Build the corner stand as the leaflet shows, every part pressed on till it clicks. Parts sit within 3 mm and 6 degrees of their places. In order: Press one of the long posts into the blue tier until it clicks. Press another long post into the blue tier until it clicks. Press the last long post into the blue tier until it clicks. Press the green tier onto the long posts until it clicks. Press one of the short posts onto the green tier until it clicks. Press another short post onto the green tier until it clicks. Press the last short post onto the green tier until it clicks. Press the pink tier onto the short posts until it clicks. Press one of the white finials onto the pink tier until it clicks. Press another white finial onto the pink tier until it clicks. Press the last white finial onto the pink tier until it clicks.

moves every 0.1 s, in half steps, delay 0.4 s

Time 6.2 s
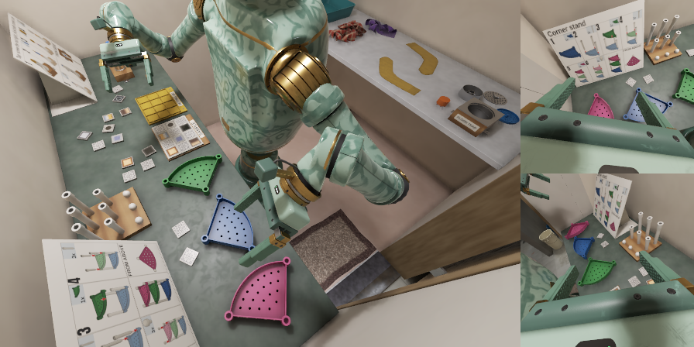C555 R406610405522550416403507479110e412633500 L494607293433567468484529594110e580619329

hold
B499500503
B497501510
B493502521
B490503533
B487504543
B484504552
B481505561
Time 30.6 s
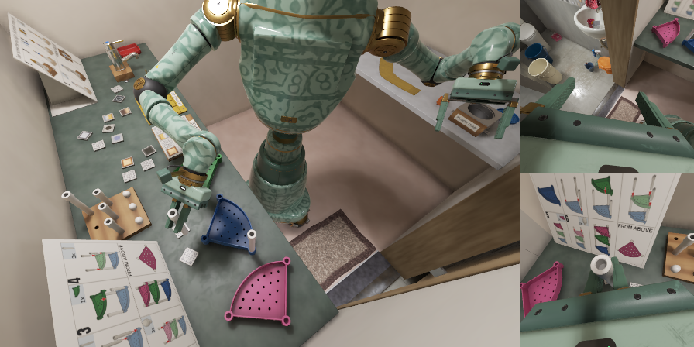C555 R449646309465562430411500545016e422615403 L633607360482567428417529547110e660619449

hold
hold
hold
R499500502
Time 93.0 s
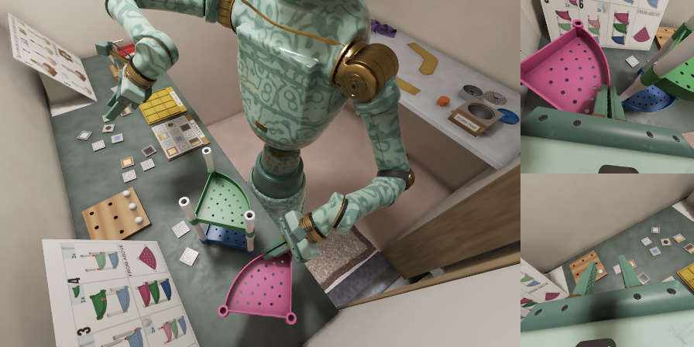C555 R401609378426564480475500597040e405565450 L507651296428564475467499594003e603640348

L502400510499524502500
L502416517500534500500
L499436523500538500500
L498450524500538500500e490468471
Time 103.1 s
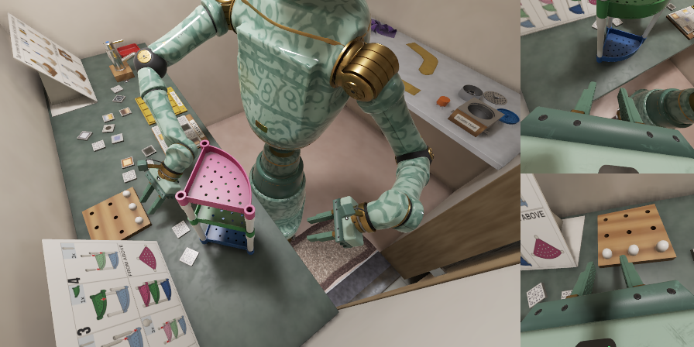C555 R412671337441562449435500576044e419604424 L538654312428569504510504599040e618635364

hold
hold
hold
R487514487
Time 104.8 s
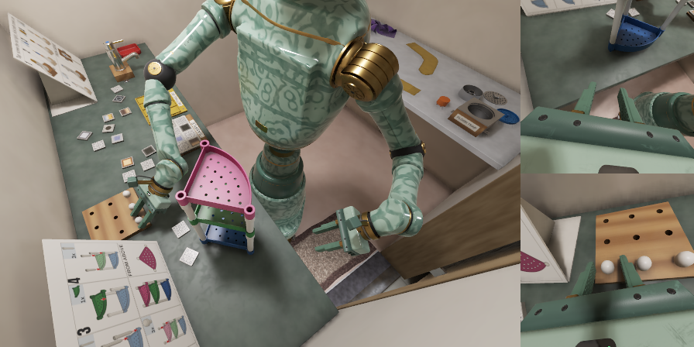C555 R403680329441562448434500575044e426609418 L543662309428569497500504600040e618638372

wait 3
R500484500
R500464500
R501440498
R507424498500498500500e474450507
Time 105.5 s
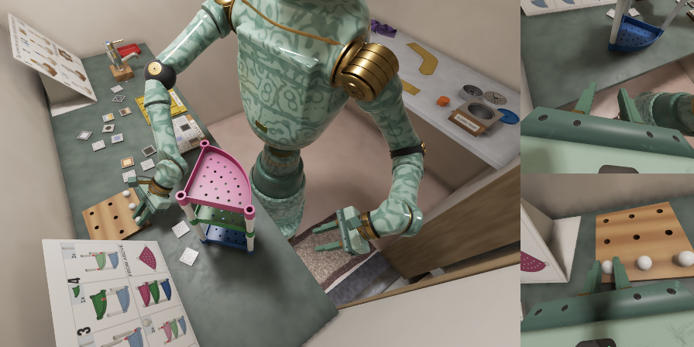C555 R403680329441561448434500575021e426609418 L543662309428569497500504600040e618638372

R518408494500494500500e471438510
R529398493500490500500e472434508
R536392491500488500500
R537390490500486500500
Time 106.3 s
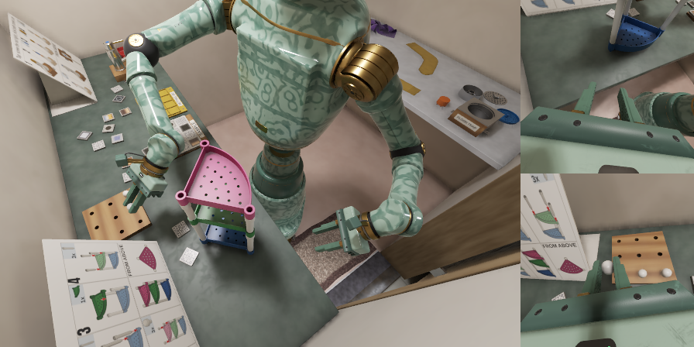C555 R410651327445562444428500570021e418592421 L543662309428569497500504600040e618638372

R562402484501478498500
R568406481500476500500
R575410479500474500500
R580414479500472500500
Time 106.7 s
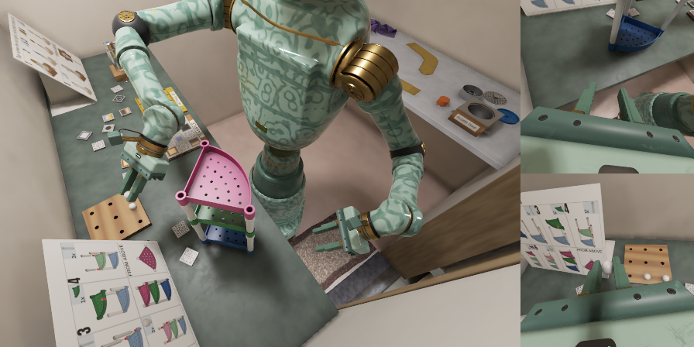C555 R420629325452562437421500561021e416580422 L543662309428569497500504600040e618638372

R583418478500472500500
R586422478500470500500
R589424478500468500500
R593428479500466500500
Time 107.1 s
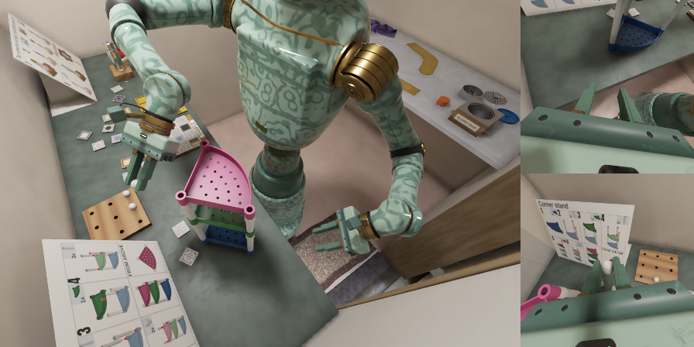C555 R434610321464562430411500546021e418568421 L543662309428569497500504600040e618638372

R597432477498466499500
R601440475498466499500
R607454475500464500500
R609472476500462500500
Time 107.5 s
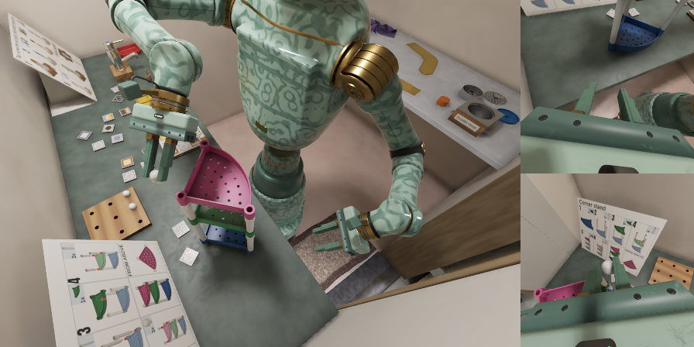C555 R453593316480562424403500525021e423560418 L543662309428569497500504600040e618638372

R604506478498462499500
R596540481498466499500
R581566484498472499500e525544466
R566576487500476500500
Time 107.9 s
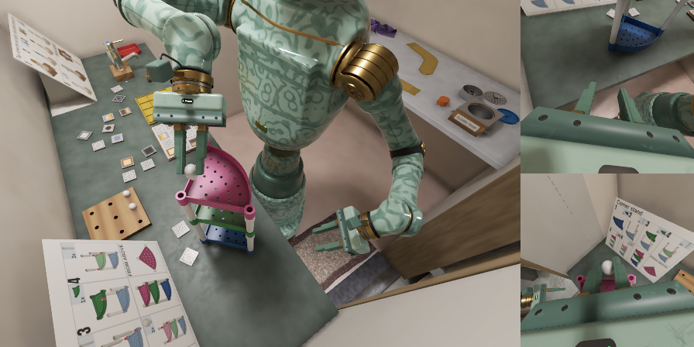C555 R474583311500562422400500500021e430556412 L543662309428569497500504600040e618638372

R540572492500484500500
R520558498
R506534499
R502512501
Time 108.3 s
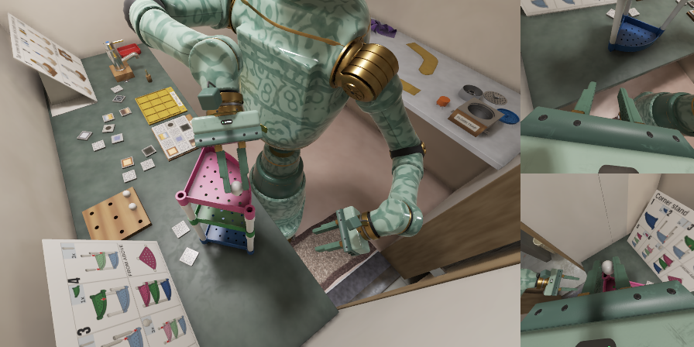C555 R493592306517562424403500478021e437562405 L543662309428569497500504600040e618638372

hold
hold
hold
R500502503
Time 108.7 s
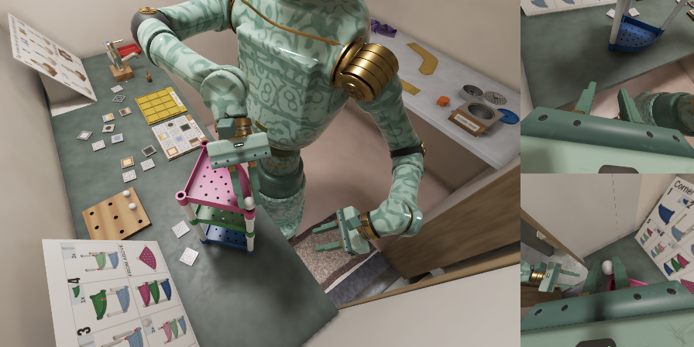C555 R497602305521562424404500473021e438569402 L543662309428569497500504600040e618638372

R502506501
R502510501
R502514501
R500518503
R499520502
R497520500
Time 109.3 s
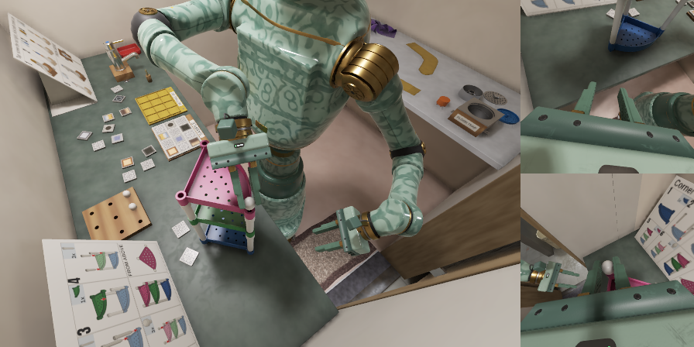C555 R497602305521562424404500473021e438570402 L543662309428569497500504600040e618638372

R496520502
R495522503500500500500
R493524502
hold
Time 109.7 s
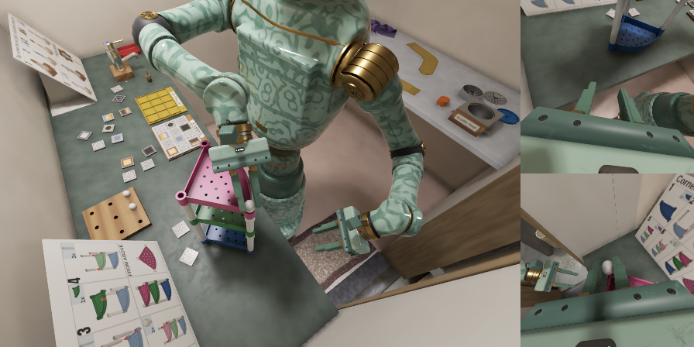C555 R497606306521562424404500473021e438572402 L543662309428569497500504600040e618638372

R495524503
hold
hold
R497512500
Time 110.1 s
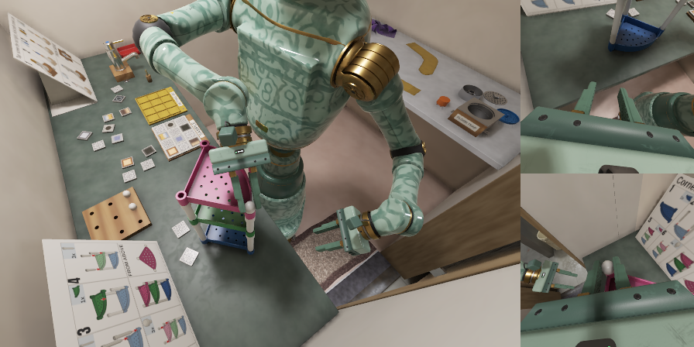C555 R497607305522560423404500473021e437574402 L543662309428569497500504600040e618638372

R500500500
R500498500
R500498500503500500523 L500498500
hold
hold
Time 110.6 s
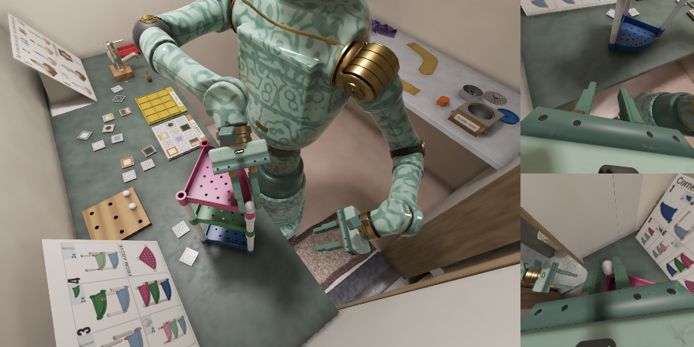C555 R497607305522560423404500473021e437574402 L543662309428569497500504600040e618638372

hold
R499494504
R494474513
R482452524499502502500
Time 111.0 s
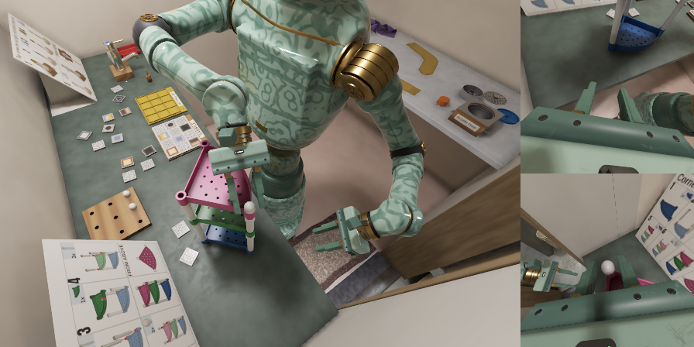C555 R497607305521562424404500473044e438573402 L543662309428569497500504600040e618638372

R456438528500508500500
R428436524500514500500
R405446517500520500500
R395464514500522500500
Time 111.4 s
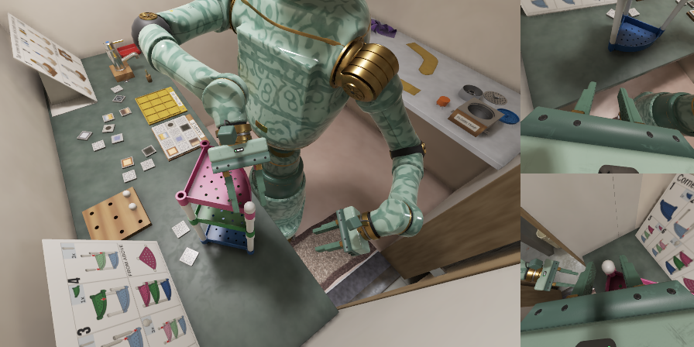C555 R497605306521562424404500473044e437571402 L543662309428569497500504600040e618638372

R392496520503524500500
R396526528502526501500
R404552534500526500500
R410566537500524500500
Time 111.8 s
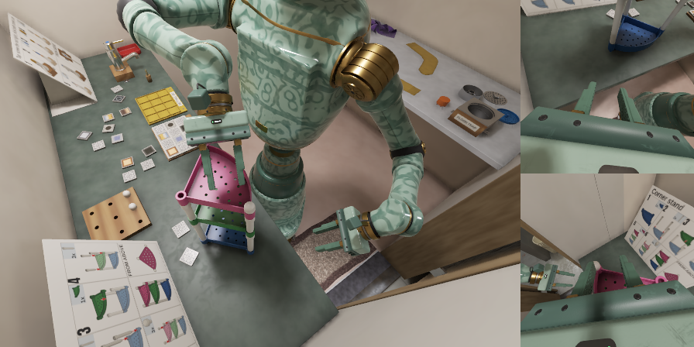C555 R484592311514561422402500482044e430563410 L543662309428569497500504600040e618638372

R417576537500522500500
R424578538500522500500
R428580539502520501500
R430584538502520501500
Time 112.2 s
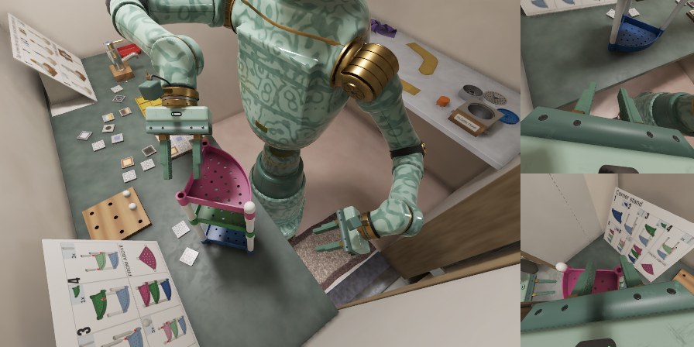C555 R462596317501562421400500499044e420565419 L543662309428569497500504600040e618638372

R431586539500520500500
R431588539500520500500
R434586539500520500500
R437586538503520500500
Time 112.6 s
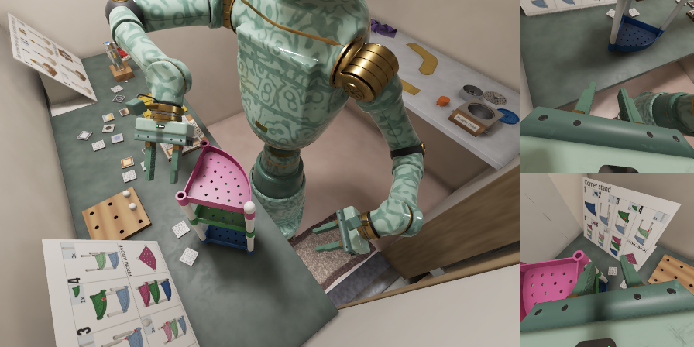C555 R445612324488562422401500515044e413574428 L543662309428569497500504600040e618638372

R435586540502520501500
R435588540500518500500
R435588540500518500500
R434588539500520500500
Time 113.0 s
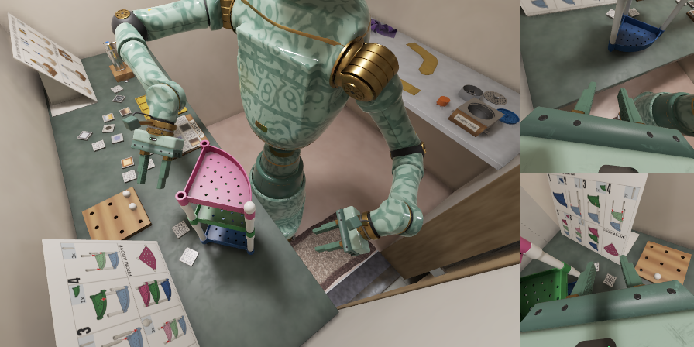C555 R431630332478562425404500529044e408586436 L543662309428569497500504600040e618638372

R435588540500520500500
R438584540500518500500
R445574535500516500500
R456562528500514500500
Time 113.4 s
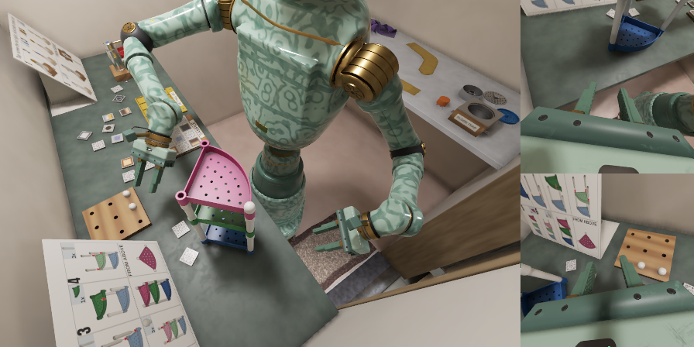C555 R417649340468562429409500541044e407596444 L543662309428569497500504600040e618638372

R475536518
hold
hold
R500498500
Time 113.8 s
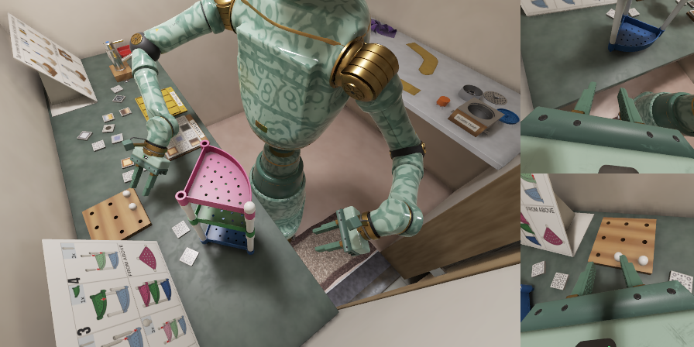C555 R404666348459563434415500553044e408606449 L543662309428569497500504600040e618638372

R498502499
R493510489
R487522478502502501500
R483528470
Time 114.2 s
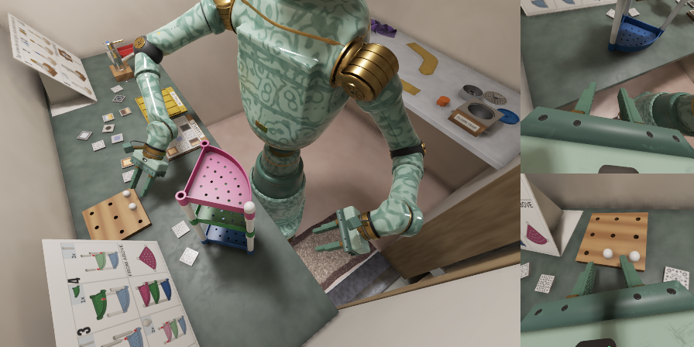C555 R401671351456562435417500556044e409608451 L543662309428569497500504600040e618638372

R480530471
R482528472
R482524475
R487518481
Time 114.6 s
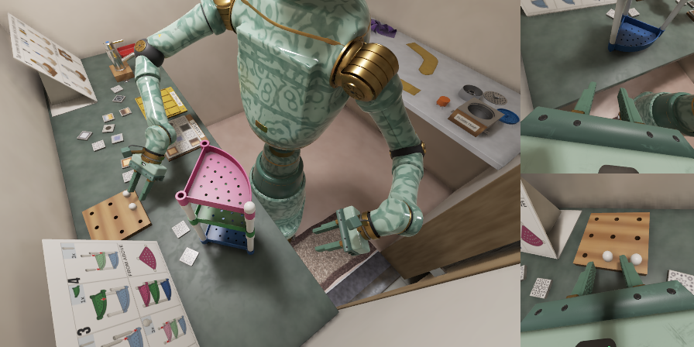C555 R399674348456563436417499556044e410609448 L543662309428569497500504600040e618638372

R492510488
hold
hold
hold
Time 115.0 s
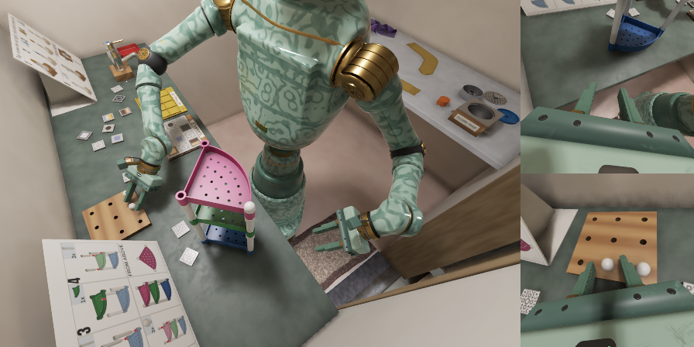C555 R395679342455563436418499557044e413612441 L543662309428569497500504600040e618638372

R500500500500500500460
R500500500500500500460
R500500500500500500468
hold
hold
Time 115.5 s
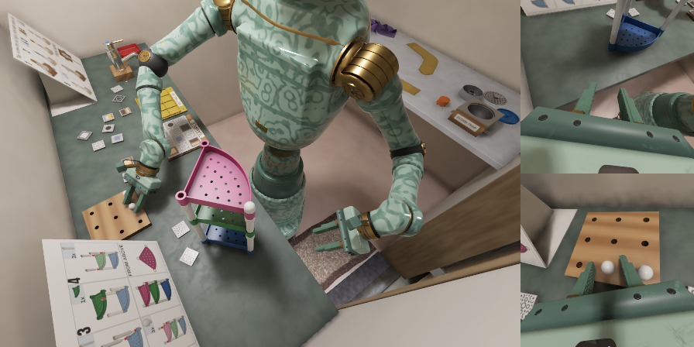C555 R394680341456563436418499557044e414612440 L543662309428569497500504600040e618638372

hold
R502482501
R502464501
R504440495
R511424491
R527410473500498500500e486448486
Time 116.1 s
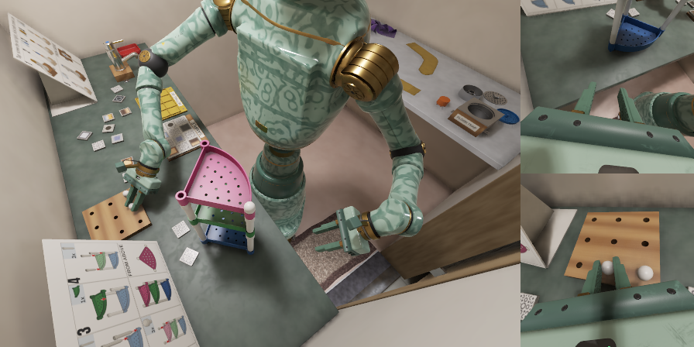C555 R394680341455563436418499557021e414613440 L543662309428569497500504600040e618638372

R540406461500496500500e493446471
R548404452
R551404449500496500500
R553406453
